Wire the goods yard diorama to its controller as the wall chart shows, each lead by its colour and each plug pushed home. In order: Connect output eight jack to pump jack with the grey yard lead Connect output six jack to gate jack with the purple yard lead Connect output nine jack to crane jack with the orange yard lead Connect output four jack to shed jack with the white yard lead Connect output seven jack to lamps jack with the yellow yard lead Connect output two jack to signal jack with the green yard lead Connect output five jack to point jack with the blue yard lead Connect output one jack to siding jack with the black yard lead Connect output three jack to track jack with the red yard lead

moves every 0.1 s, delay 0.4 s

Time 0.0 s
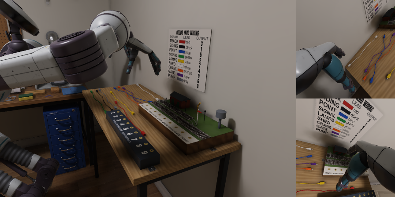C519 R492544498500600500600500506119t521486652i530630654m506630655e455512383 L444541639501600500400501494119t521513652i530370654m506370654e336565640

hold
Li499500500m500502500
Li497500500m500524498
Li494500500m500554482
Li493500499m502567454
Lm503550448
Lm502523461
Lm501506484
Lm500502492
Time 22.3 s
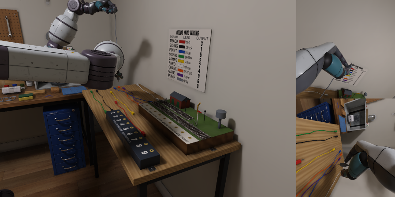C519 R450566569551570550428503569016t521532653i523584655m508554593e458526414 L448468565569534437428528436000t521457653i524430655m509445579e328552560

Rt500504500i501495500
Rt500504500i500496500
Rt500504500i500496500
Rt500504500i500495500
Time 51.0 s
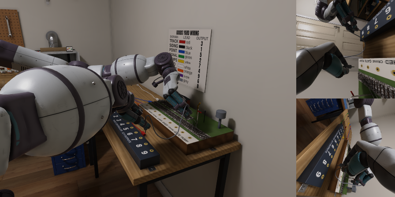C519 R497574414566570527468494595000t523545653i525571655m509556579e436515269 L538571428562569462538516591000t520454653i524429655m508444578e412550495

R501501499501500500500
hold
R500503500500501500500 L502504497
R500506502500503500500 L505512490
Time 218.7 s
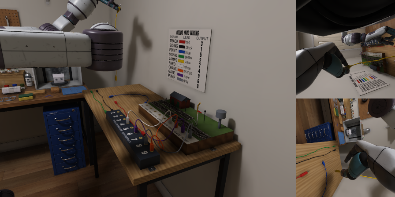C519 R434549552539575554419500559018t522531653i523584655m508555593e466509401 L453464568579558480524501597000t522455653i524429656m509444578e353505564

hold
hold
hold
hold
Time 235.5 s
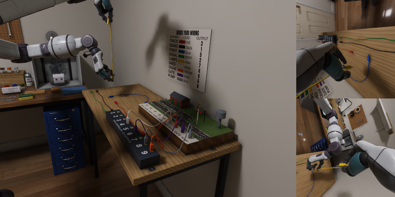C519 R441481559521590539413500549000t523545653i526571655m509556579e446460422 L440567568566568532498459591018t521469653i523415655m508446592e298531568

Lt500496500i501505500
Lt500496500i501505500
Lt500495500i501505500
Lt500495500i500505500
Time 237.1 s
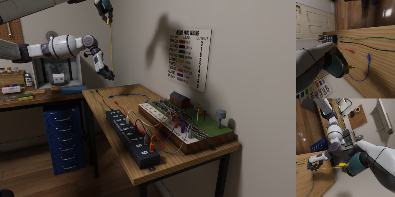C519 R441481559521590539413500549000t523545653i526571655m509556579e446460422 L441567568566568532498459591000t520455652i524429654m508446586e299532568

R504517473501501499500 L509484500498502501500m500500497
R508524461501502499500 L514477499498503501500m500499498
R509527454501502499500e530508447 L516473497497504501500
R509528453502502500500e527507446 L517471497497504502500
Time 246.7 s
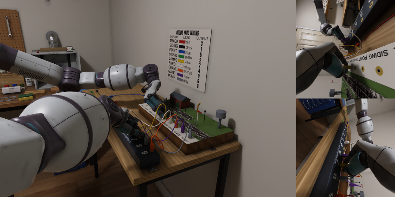C519 R491589423567569529472487595000t519546652i525571655m509556579e442522276 L518587466558567454548517586000t517452652i525428655m509444579e394561515

R500501501 L500501498
R500499501 L500499498
R500498500 L501498499
R500498500
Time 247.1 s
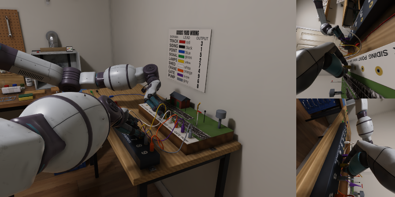C519 R491589423566569529472487595000t519546652i524571655m509556579e442522276 L518587466558567454548517586000t517452652i525428655m509444579e394562515

L500499499
R500502500 L500502499
R500505500t504524491i504476490 L500506499t507470487
R500505500t501508497i501491497 Lt506479492i503524490m500501503
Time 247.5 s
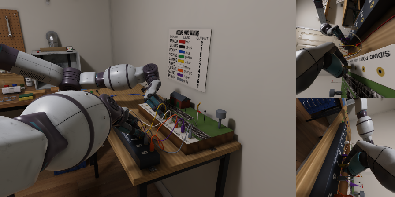C519 R491589423566570528472488595000t520546652i524571655m509556579e442522276 L518586466558567454548517586000t518452652i526428655m509444579e394562515

R500505500t501500500i500501500 Lt505498499i500505497m500502509
Rt501499500 Lt504511501i498492499m500500510
Rt501499500 Lt505513501i498490500m500502510
Ri500500499 Lt504513501i497489500m500500503
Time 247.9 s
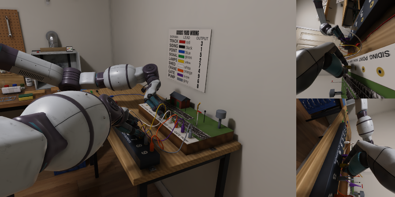C519 R491589423566569529472488595000t519546652i524571655m509556579e442522276 L518586466558567454548517586000t517453652i526428655m509444579e394562515

Rt501497500i500502500 Lt501506501i498494501m500500503
Rt502493500i499507499m500499503 Lt500501500i500499500m500499503
Rt503490501i499510500m500498505 Li500501500m500500503
Rt502493501i499507500m500499510
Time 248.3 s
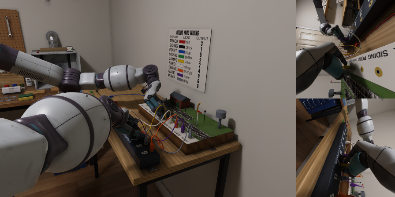C519 R491590423566569528472488595001t519543653i524573655m509556579e442523276 L518588465558567454548517586011t522465653i524419655m509446590e394562515

Rt501497500
hold
Rm500500503
Rm500500503
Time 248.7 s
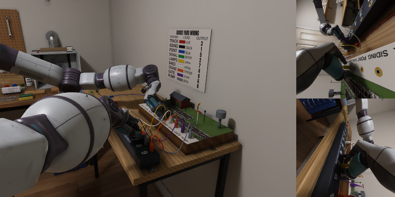C519 R491590423566569528472488595012t521535653i523581654m509554584e442523276 L518588465558567454548517586013t522466653i523418655m509446593e394562515

hold
Rm500500502
hold
R499500500i500499500m500500501 L499500501t500503500i500498500
R492497497t500501500 L491498507
R483494494t501510498i502490498m500500498e493495491 L483495513e484503518
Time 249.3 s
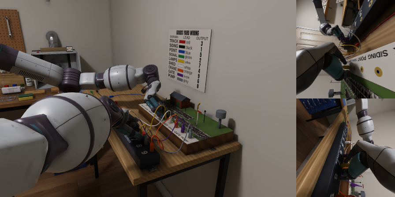C519 R491590423566569528472488595012t522535653i523581655m509554592e442522276 L518588465558567454548517586013t522466653i523418655m509446593e394562515

R474491492t502520495i503481494m500499496e489494488 L475492521e477503524
R470488494t502524492i504476491 L472489527e475503525
R469486504498497501500t499494502i498508502m500500502 L474489535500500500500e475501525
R470485516495492502500m500500503 L478491540501499501500e477497524
R475484526493488503500 L482490544501498501500e480494523
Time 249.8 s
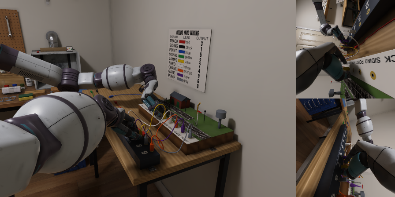C519 R485588421566569528472488595000t522543651i525572653m509554591e440521273 L512586470558567455548516586017t522469653i523416655m509446593e387563521

R480485531491485503500m500501501 L483490544501499500500e482492521
R482485534491484504500 L483488542502499500500
R483485534490484504500t500499500 L482484540502498500500
R484486534490483504500 L479483539502498501500
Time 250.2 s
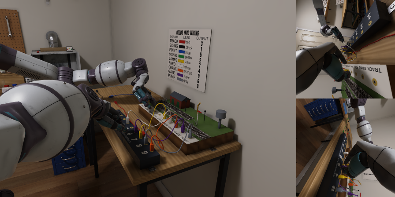C519 R472582426562572531463493593007t522539653i523578654m509553592e442517275 L502581487559568457546515587017t522469653i523416655m509446593e377563532

R485485535490483504500e531474545 L478482538502498501500
R485485536490484504500e529475549 L477483537502498500500e477489521
R484485536490484503500e526478551 L476485537501498500500e476489521
R484485536491484503500e523482551 L474486538501498501500
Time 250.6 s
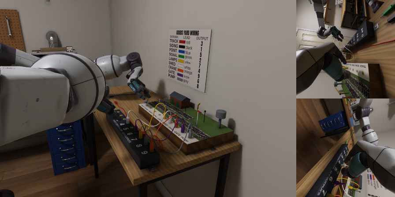C519 R464576440551579534442503582009t522537653i523580655m509554592e456508291 L494575504560569460544513589017t522469653i523416655m509446593e369559540

R484485536491484504500e521486553 L474489538502498501500
R485485535491484504500e518488555 L475489538502498500500
R484486535490484503500 L474492537502498500500
R485484536491484503500 L474489538502498500500
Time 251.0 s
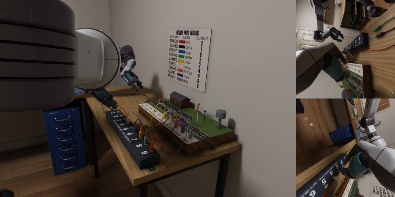C519 R457570455540585533424510565010t522537653i523580655m509554592e466499312 L483568520561570464541511591017t522469653i523416655m509446593e358555549

R484487536490484503500 L473493538
R485487536490484503500e507492561 L474491539501498501500
R485489537491485503500e503491564 L475491538502498501500
R486494538491485503500e500497565 L474492538502498500500
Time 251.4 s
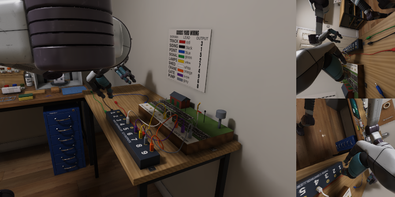C519 R450564469528591529411514543010t522537653i523580655m509554592e473495335 L472564536562571468538508592017t522469653i523416655m509446593e348552555

R488499539491484502500e497502566 L474491538502498500500
R490507539491484502500e493506567 L474493538502498501500e480488510
R492512539491485502500e489508567 L475490539502498500500e482485510
R495518536490485503500e485511566 L474490539502498500500e482487508
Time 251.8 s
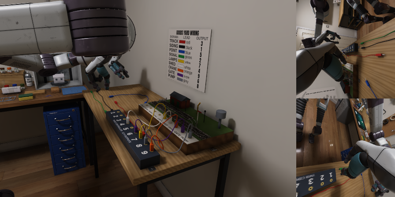C519 R443560485518596522403514519010t522537653i523580655m509554592e474493362 L460559553563572472535506593017t522469653i523416655m509446593e338547560

R497523534490484502500e482515565 L474492538502498501500e483489506
R499526533491484502500e478516563 L474491538502498501500e486486507
R499529530491485502500e474518561 L474491538502498501500
R499530525492485501500e473523555 L475491536502498500500
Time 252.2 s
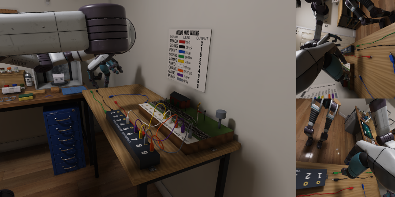C519 R439565500510599511401510494010t522537653i523580655m509554592e470497391 L449556569564573475532504595017t522469653i523416655m509446593e330542564

R499531519492486501500e472531548 L477492534502498500500
R500529511493488501500e476528536 L480494528502498501500
R501525504495491500500 L485494522502498501500
R502515500497495499500 L492497512
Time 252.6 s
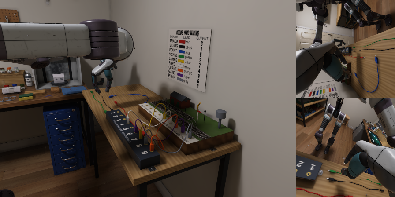C519 R437576513504600500405504470010t522537653i523580655m509554592e459506416 L437552586564574479530501595017t522469653i523416655m509446593e324537566

hold
R501500499
R500500499500500499500
hold
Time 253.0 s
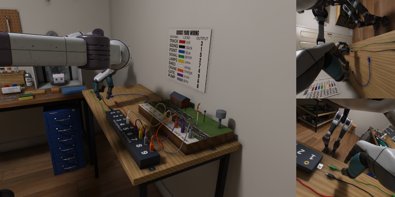C519 R437586515502600492410499457010t522537653i523580655m509554592e451515427 L431550595564574482527500596017t522469653i523416655m509446593e322534568

hold
R503511492
R506521485500500499500e508521484
R507524483
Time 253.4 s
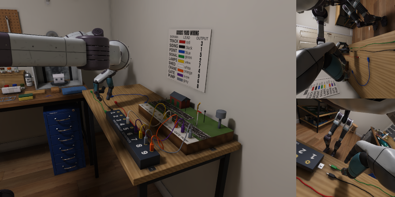C519 R437586515503600492410499456010t522537653i523580655m509554592e451515427 L431550595564575482527500596017t522469653i523416655m509446593e322533568

R506521487500501500500
R504518492
R500517495
R500513498
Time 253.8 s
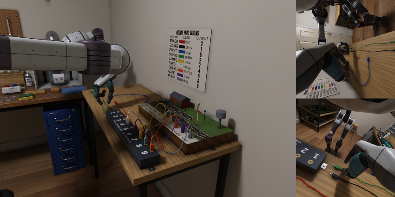C519 R439593510504600492410500456010t522537653i523580655m509554592e454521422 L431550595564575482527500596017t522469653i523416655m509446593e321534568

R501510499
R501508500 L500500500
R500507500
hold
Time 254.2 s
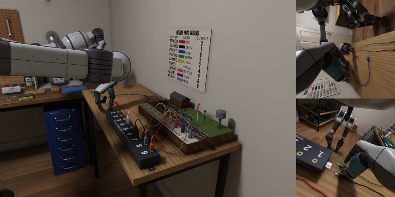C519 R440600508504600492410500457010t522537653i523580655m509554592e454525420 L431550595564575482527500596017t522469653i523416655m509446593e322534568

Rt500503500i500498500
Rt500508498i501494498m500500497
Rt501513497i502489497m500499496
Rt501514496i502487496
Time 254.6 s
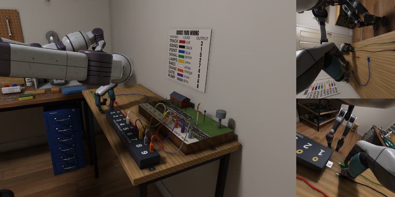C519 R440601508504600492410500457010t522537653i523579654m509554592e454526420 L430550595564575482527499596017t522469653i523416655m509446593e322534568

Ri501492498m500500496
Rm500500496
Rm500500496
Ri501494498m500500496
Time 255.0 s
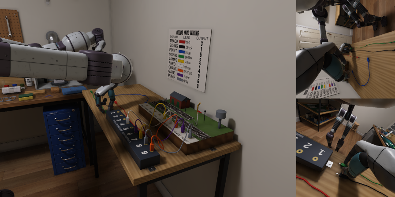C519 R440602508504600492410501457000t522543652i525572652m509554589e454526420 L431550595564575482527500596017t522469653i523416655m509446593e322534568

Rm500500496
R499502500t501509498m500500496
R499496500i501493498m500500497
R500489500
